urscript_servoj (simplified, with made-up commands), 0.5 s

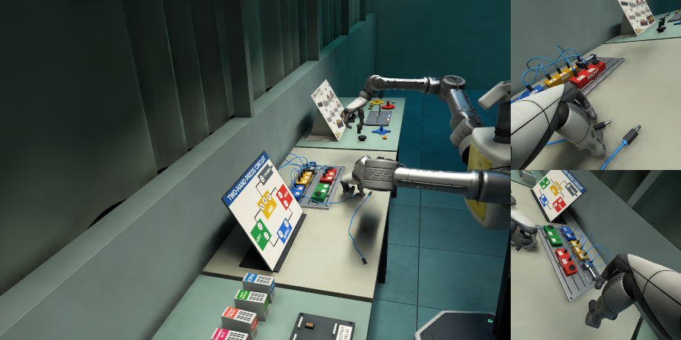R joints 113 116 -107 101 116 -60 -18, 502 -623 213, 1 0 -100, 94 34 1, 12, tips 16 30 122, 18 71 124, 7 47 80, -11 43 72. L joints 97 12 -99 97 49 -36 95, 514 -300 10, -20 -24 -95, -74 67 -1, 12, tips 16 -31 123, 18 -71 124, 7 -47 80, -11 -43 71. Torso joints 628. Base. Camera 636 1443 899, 17 -90 -40, -99 -14 -8
right: servoj([1.9807, 2.0287, -1.8602, 1.7616, 2.0204, -1.0502, -0.3138])
right: rq_move(224)
right: set_thumb([0.016, 0.030, 0.122])
right: set_index([0.018, 0.071, 0.124])
right: set_middle([0.007, 0.047, 0.080])
right: set_ring([-0.011, 0.043, 0.072])
left: servoj([1.6923, 0.2162, -1.7282, 1.6913, 0.8535, -0.6285, 1.6597])
left: rq_move(225)
left: set_thumb([0.016, -0.031, 0.123])
left: set_index([0.018, -0.071, 0.124])
left: set_middle([0.007, -0.047, 0.080])
left: set_ring([-0.011, -0.043, 0.071])
set_torso([0.628])
set_base([0.000, 0.000, 0.0000])

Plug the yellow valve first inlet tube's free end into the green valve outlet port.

right: servoj([1.9799, 2.0263, -1.8619, 1.7579, 2.0228, -1.0491, -0.3164])
right: set_thumb([0.016, 0.030, 0.123])
right: set_index([0.017, 0.070, 0.124])
right: set_ring([-0.011, 0.043, 0.071])
left: servoj([1.6744, 0.2061, -1.7347, 1.6748, 0.8427, -0.6184, 1.6496])
left: rq_move(226)
left: set_thumb([0.017, -0.030, 0.123])
left: set_ring([-0.011, -0.044, 0.071])
set_base([0.000, 0.000, 0.0004])
